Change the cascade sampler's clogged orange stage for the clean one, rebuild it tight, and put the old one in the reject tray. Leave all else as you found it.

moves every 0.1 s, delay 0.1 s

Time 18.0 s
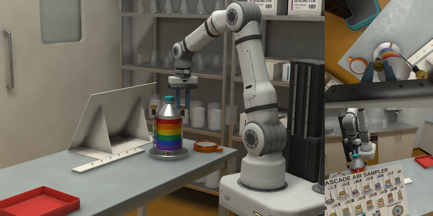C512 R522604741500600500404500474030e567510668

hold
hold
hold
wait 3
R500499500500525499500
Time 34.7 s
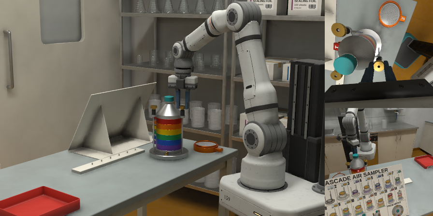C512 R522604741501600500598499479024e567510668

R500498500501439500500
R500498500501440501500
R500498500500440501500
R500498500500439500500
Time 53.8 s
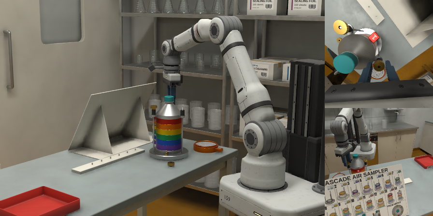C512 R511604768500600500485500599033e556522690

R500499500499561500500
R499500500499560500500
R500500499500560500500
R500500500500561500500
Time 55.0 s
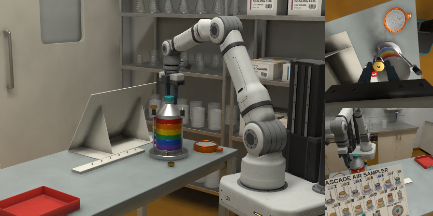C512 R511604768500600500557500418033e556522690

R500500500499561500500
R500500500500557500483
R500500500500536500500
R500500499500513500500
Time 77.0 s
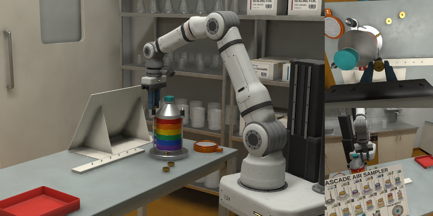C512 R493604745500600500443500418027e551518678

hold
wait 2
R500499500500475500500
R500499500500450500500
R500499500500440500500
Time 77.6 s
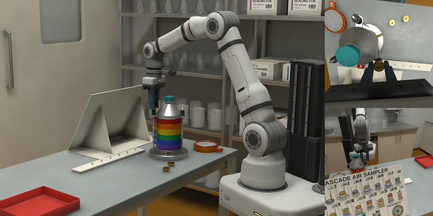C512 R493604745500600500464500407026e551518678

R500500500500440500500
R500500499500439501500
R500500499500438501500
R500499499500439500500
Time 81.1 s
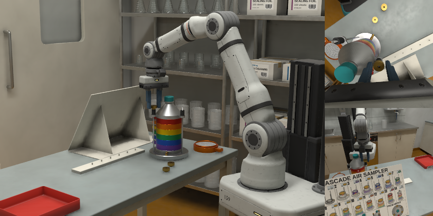C512 R492604745500600500411500454033e551518678

R500500500500560500500
R500500500500560500500
R500500500499561500500
R500500500499561499500
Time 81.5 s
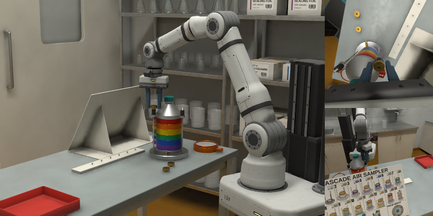C512 R492604745500600500405500531033e552517678

R500500500499561499500
R500500500500561500500
R500500500500561500500
R500499500500561500500
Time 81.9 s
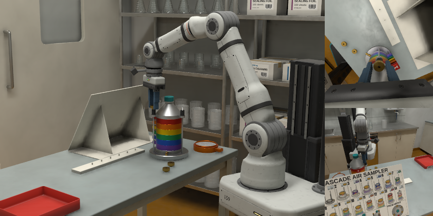C512 R492604745500600500465500594033e551518678

R500500500499561499500
R500500500499561500500
R500500500499561500500
R500500500500561500500
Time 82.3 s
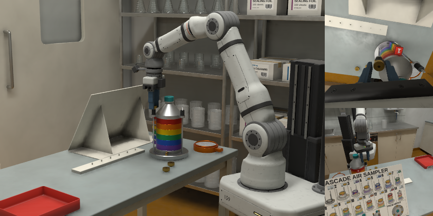C512 R492604745500600500552500586033e551518678

R500500500500561499500
R500500500499560500500
R500500500499560500500
R500499500500561500500
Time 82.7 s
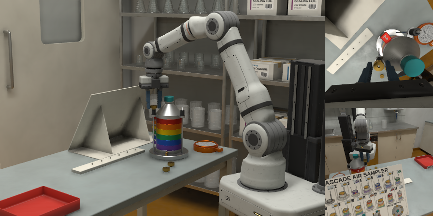C512 R492604745500600500599500514033e551518678

R499500500500561500500
R500500500500561500500
R500500500499561500500
R500499500499561500500
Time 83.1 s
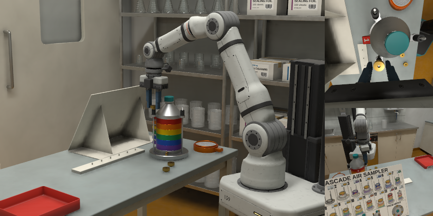C512 R492604745500600500572500431033e551518678

R500500500500561500500
R500500500500557499483
R500500500500536500500
R500500500500513500500
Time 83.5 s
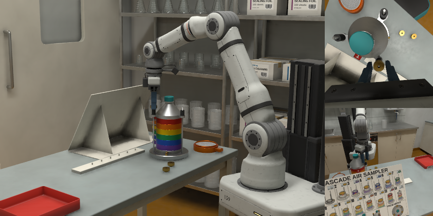C512 R492604745500600500493500400033e551518678

R500500500500502500500
hold
hold
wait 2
R500499500500475500500
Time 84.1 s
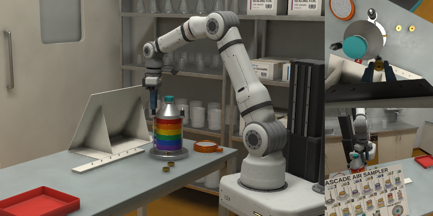C512 R492604745500600500482500402025e551518678

R500499500500450500500
R500499500500440500500
R500499500500440500500
R500499500500439501500
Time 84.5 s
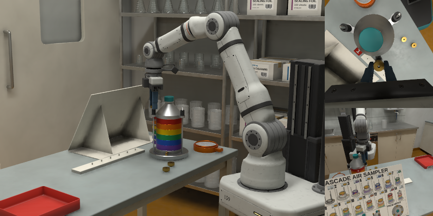C512 R492604745500600500538500407025e551518678

R500499500500439501500
R500499500501439500500
R500499500501439501500
R500499500500439501500
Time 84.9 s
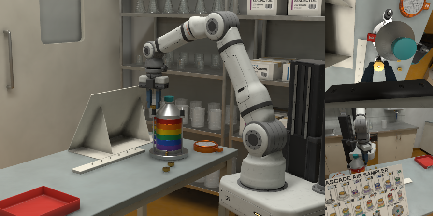C512 R492604745501600500596499472025e551518678

R500499500500439500500
R500499500501439500500
R500499500500439501500
R500499500500439501500
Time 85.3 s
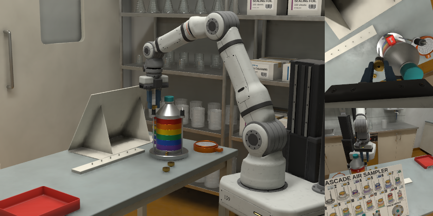C512 R492604745500600500582500557025e551518678

R500499500501439500500
R500499500501439500500
R500499500500439500500
R500499500500439500500
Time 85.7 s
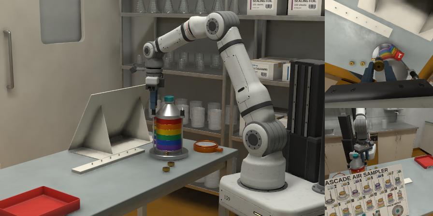C512 R492604745500600500507500600025e551518678

R500500500501439501500
R500500500501439501500
R500499500500439501500
R500499500500439500500
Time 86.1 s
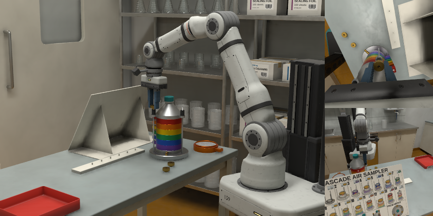C512 R492604745500600500426500567025e551518678

R500499500501439501500
R500499500501439501500
R500499500500443500510
R500499500500464500508
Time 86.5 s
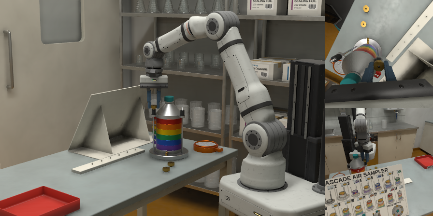C512 R492604745500600500401500484025e551518678

R500500500500486501500
hold
R500500500
hold
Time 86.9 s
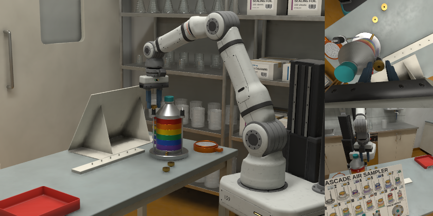C512 R492604745500600500412500453033e551518678

hold
R500500500500525499500
R500500500500550499500
R500500500500560500500
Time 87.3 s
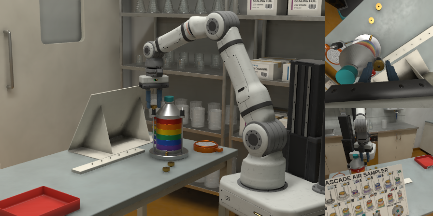C512 R492604745500600500403500476033e551518678

R500500500500561500500
R500500500499561500500
R500500500499561500500
R500500500500561499500
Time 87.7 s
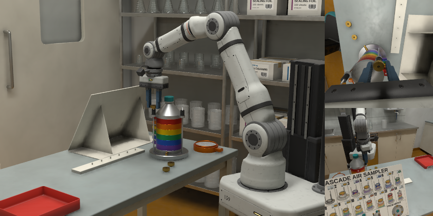C512 R492604745500600500421500561033e551518678

R500499500500561499500
R500500500500561500500
R500500500499561500500
R500500499499561500500
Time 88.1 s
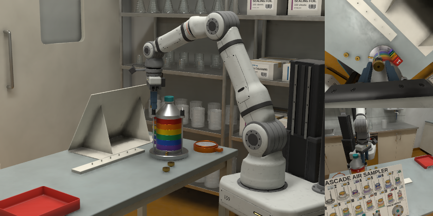C512 R492604745500600500498500600033e551518678

R500500500500561500500
R500500500500561500500
R500499500499561500500
R500500500499561500500
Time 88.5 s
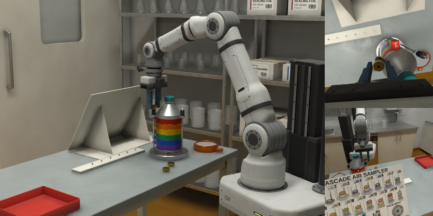C512 R492604745500600500577500564033e551518678

R500500500499561499500
R500500500500561499500
R500500500500561500500
R500500499500561500500
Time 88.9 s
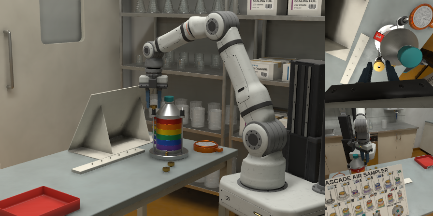C512 R492604745501600500598499480033e551518678

R500499500500561500500
R500500500500560500500
R500500500499560500500
R500500500499561500500
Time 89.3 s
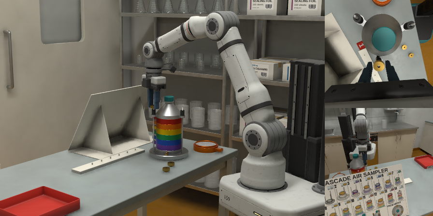C512 R492604745500600500546500411033e551518678

R500500501500557500483
R500500500500536500500
R500499500500514500500
R500500500
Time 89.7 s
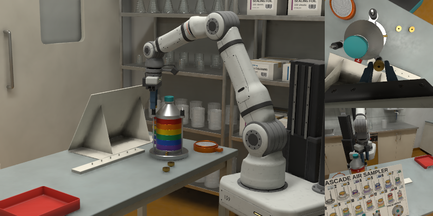C512 R492604745500600500482500402027e551518678

hold
hold
R500500500500475500500
R500500500501450500500
R500500500501439500500
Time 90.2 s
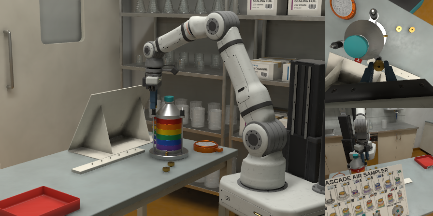C512 R492604745500600500494500400026e551518678

R500500500501439500500
R500500500500439501500
R500500500500439501500
R500500500501439501500
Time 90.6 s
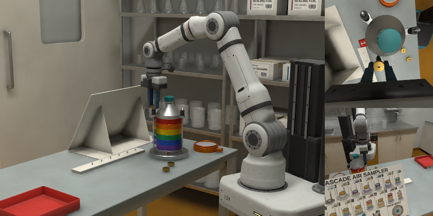C512 R492604745500600500574499433026e551518678

R500500500501439501500
R500500500501439501500
R500500500500439501500
R500500500500439501500
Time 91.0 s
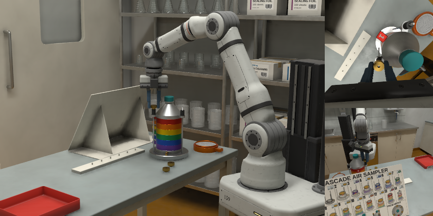C512 R492604745500600500599500516026e551518678

R500500500500439501500
R500500500500439501500
R500500500500439501500
R500500500500439500500
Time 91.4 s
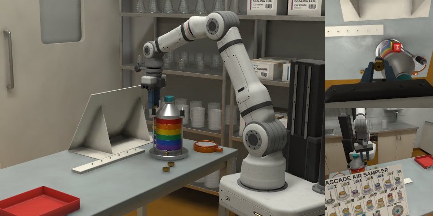C512 R492604745500600500549500587026e551518678

R500500500501439500500
R500500500501439501500
R500500500500439500500
R500500500501439500500
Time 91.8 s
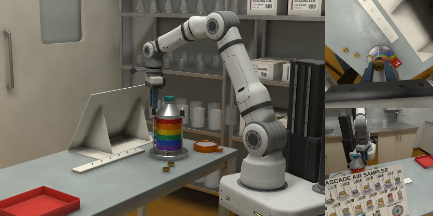C512 R492604745500600500462500593026e551518678

R500500500501439501500
R500500500500439501500
R500500500500439501500
R500500500501439501500
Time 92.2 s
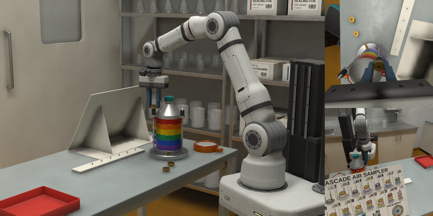C512 R492604745501600500404501528026e551518678

R500500500501443501510
R500500500500464501507
hold
hold
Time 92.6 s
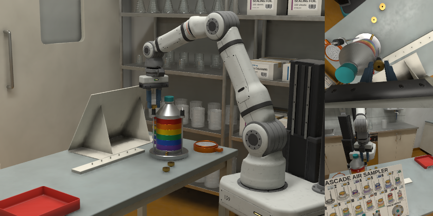C512 R492604745500600500411500455032e551518678

R500499500500500500500
hold
hold
hold
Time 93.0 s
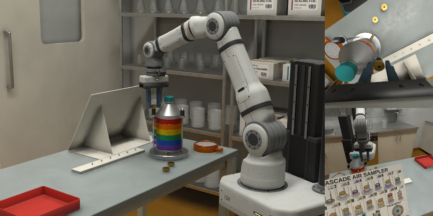C512 R492604745500600500411500454033e551518678

R500500500500525500500
R500500500500550500500
R500500500500560500500
R500500500500561500500
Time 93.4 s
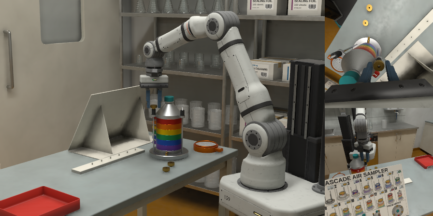C512 R492604745500600500400500498033e551518678

R500500500499561500500
R500500500499561500500
R500500500499561499500
R500500500500561499500
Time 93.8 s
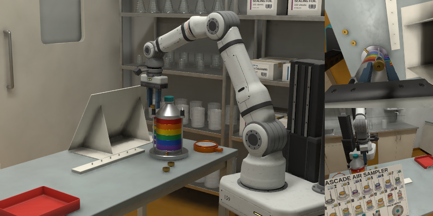C512 R492604745500600500436500577033e552518678

R499500500500561499500
R500499499500561500500
R500500499499561500500
R500500500499561500500
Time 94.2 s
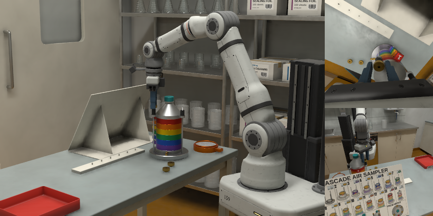C512 R492604745500600500521500598033e551518678

R500500501499560500500
R500500500500560500500
R500500500500561499500
R500500500499561499500
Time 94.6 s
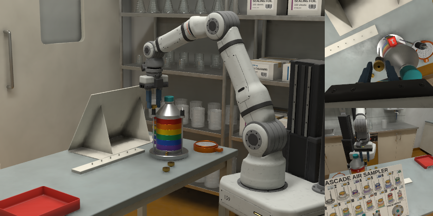C512 R492604745500600500589500546033e551518678

R500500500499561500500
R500499500500561500500
R500499499500561500500
R500500500500561500500
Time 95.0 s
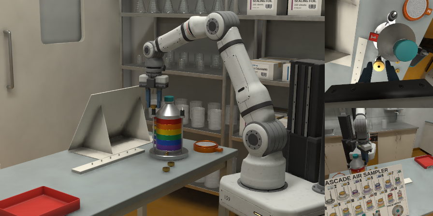C512 R492604745500600500591500459033e551518678

R500500500500561500500
R500500500500561500500
R500500500499561500500
R500500500499557500483
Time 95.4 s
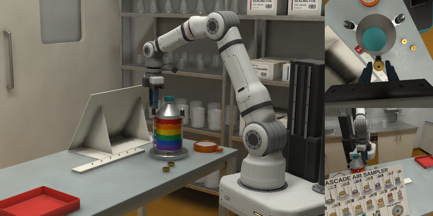C512 R492604745500600500525500403033e551518678

R500500500500536500500
hold
R500499500500502500500
hold
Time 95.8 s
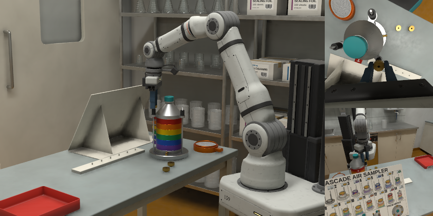C512 R492604745500600500482500402026e552518678

hold
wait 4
R500499500500475500500
R500498500501450500500
R500498500501440500500
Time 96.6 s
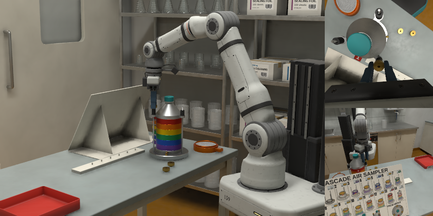C512 R492604745500600500506500400026e551518678

R500499500501439500500
R500499500501439500500
R500499500501439501500
R500499500500439501500
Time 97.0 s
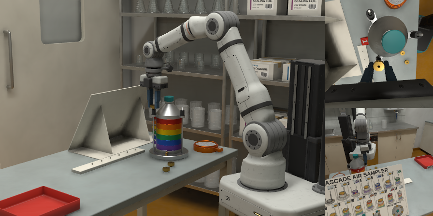C512 R492604745500600500581500442026e551518678

R500499500500439501500
R500499500501439501500
R500499500501439501500
R500499500500439501500
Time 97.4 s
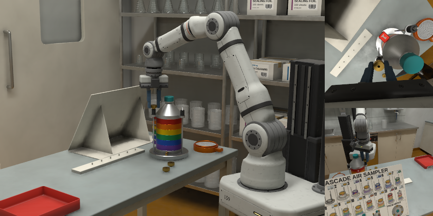C512 R492604745500600500596500527026e551518678

R500499500500439501500
R500499500500439501500
R500499500500439501500
R500499500500439501500
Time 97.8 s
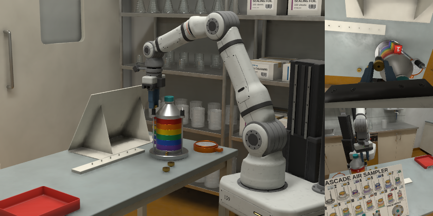C512 R493604745501600500539500592026e551518678

R500499500500439501500
R500499500500439501500
R500499500500439501500
R500499500501439500500
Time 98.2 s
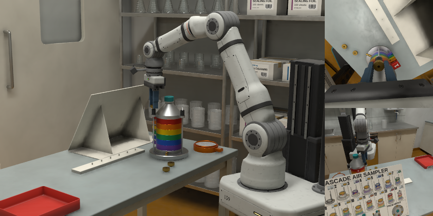C512 R492604745500600500452500588026e551518678

R500499500501439500500
R500499499501439501500
R500499499500439501500
R500499499500439501500
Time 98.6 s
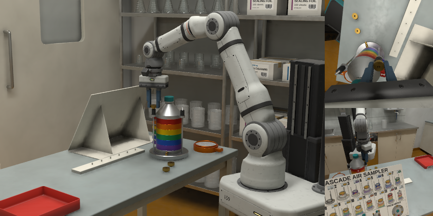C512 R492604745500600500402500518026e551518678

R500499499500443501510
R500499499500464501507
R500499499500487501500
hold
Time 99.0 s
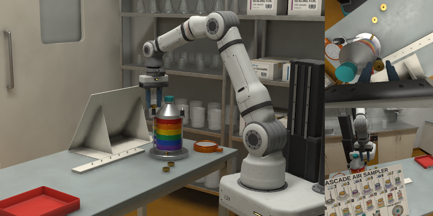C512 R492603745500600500411500454036e551518678

R500500501500500500500
hold
hold
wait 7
R500500500500525500500
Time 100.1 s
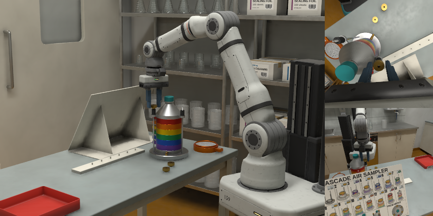C512 R492603745500600500411500454033e551518678

R500500500500550500500
R500500500500560500500
R500500500499560500500
R500500499499560500500
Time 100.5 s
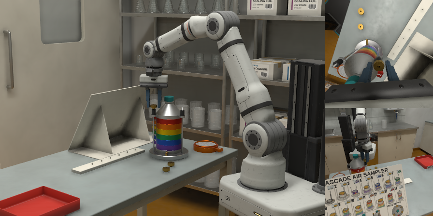C512 R492603745500600500402500520033e552517678

R500500500500561499500
R500500500500561499500
R500500500499561500500
R500500500499560500500
